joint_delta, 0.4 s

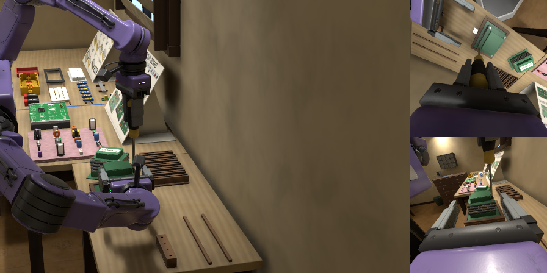R joints 81 76 68 122 22 -52 68, 380 -99 922, 2 100 0, 100 -2 0, 94. L joints 157 -3 44 94 9 -80 88, 421 -24 1039, -1 0 -100, -29 96 0, 33. Torso joints 677. Base. Camera 120 -1618 1591, 28 90 -35, 96 -29 2

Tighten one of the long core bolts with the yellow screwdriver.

R500498500497501499500500 L523464464504543526615467 B500500500
